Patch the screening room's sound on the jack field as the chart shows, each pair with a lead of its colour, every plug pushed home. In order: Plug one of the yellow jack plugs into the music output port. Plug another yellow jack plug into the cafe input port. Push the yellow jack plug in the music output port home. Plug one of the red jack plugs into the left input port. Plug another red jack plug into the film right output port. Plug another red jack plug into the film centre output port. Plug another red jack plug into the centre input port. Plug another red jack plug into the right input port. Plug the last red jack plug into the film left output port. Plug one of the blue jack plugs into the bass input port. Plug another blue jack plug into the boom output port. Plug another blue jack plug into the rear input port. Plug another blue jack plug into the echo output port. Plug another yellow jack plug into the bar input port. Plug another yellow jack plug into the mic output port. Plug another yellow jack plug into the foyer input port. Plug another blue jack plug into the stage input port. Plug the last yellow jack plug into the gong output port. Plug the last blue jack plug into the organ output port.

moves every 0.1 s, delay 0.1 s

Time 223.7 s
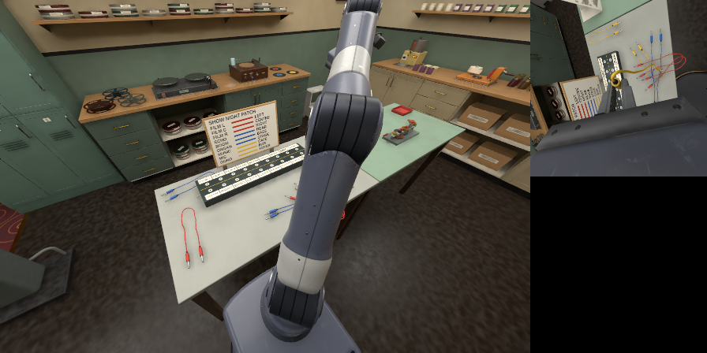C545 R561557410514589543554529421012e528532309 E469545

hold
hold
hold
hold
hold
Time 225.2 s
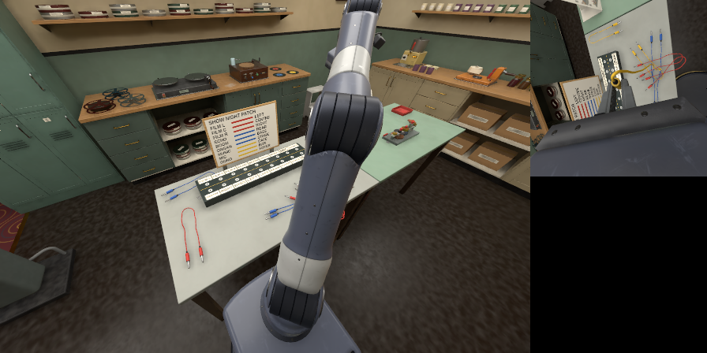C545 R561557410514589543554529421012e528532309 E469545

hold
hold
hold
hold
hold
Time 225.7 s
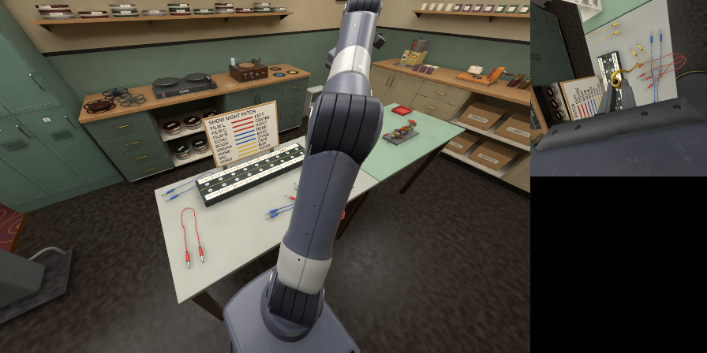C545 R561557410514589543554529421012e528532309 E469545

hold
hold
hold
hold
hold
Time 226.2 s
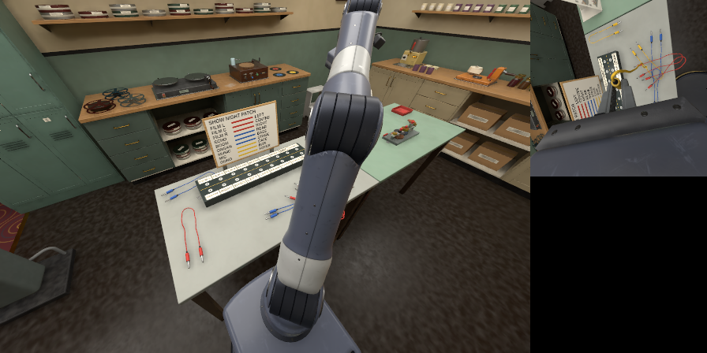C545 R561557410514589543554529421012e528532309 E469545

hold
hold
hold
hold
hold
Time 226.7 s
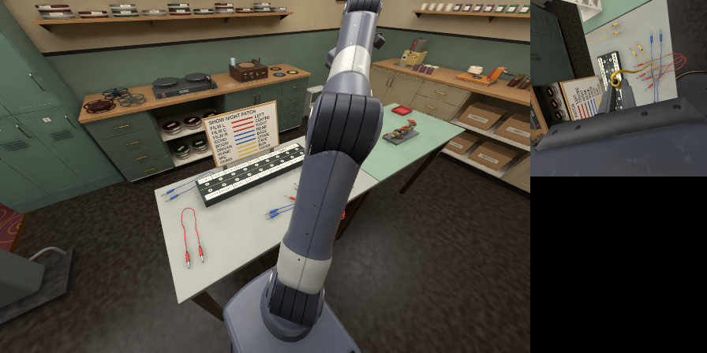C545 R561557410514589543554529421012e528532309 E469545

hold
hold
hold
hold
hold
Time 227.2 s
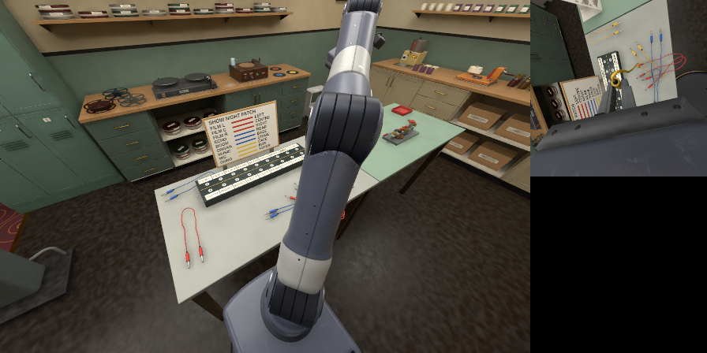C545 R561557410514589543554529421012e528532309 E469545

hold
hold
hold
hold
hold
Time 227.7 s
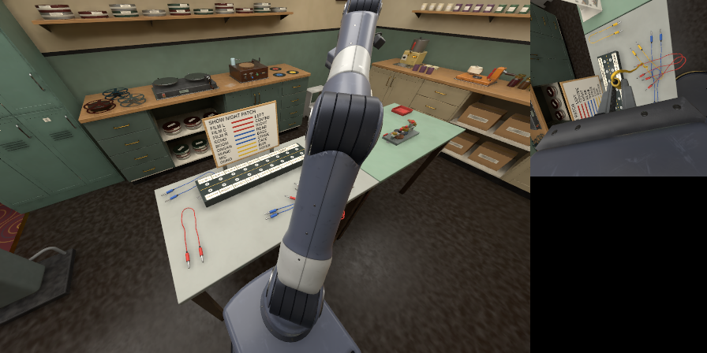C545 R561557410514589543554529421012e528532309 E469545

hold
hold
hold
hold
hold
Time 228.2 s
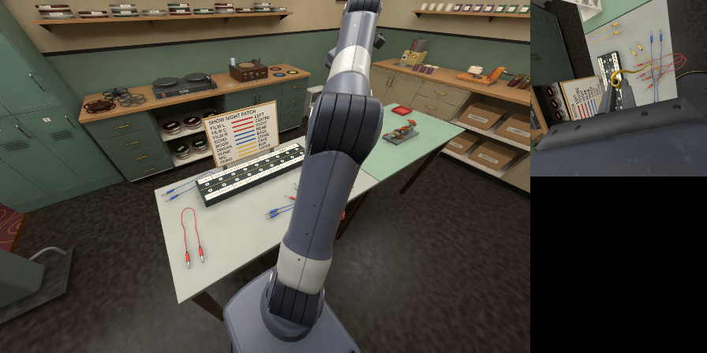C545 R561557410514589543554529421012e528532309 E469545

hold
hold
hold
hold
hold
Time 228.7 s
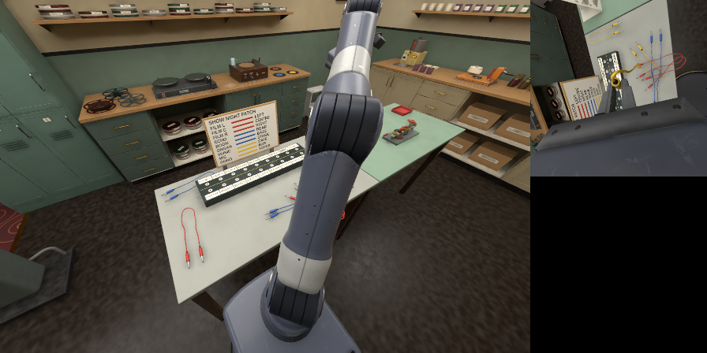C545 R561557410514589543554529421012e528532309 E469545

hold
hold
hold
hold
hold
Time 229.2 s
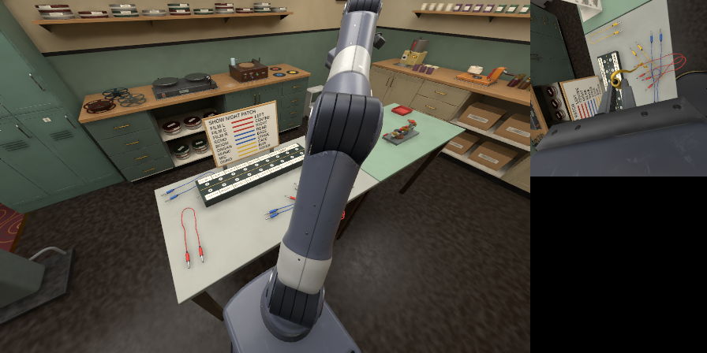C545 R561557410514589543554529421012e528532309 E469545

hold
hold
hold
hold
hold
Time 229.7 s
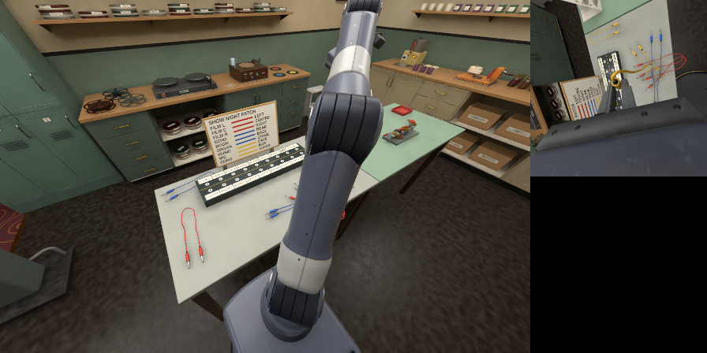C545 R561557410514589543554529421012e528532309 E469545

hold
hold
hold
hold
hold
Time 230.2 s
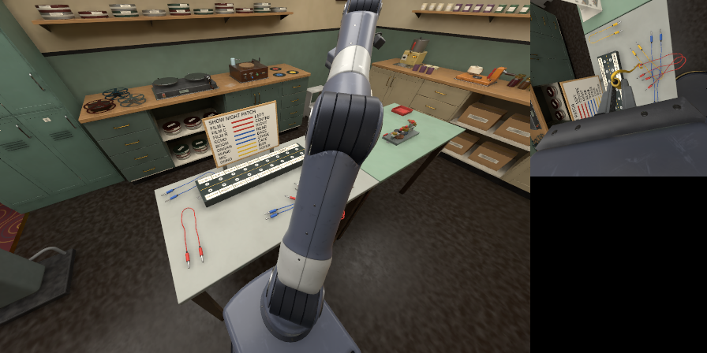C545 R561557410514589543554529421012e528532309 E469545

hold
hold
hold
hold
hold
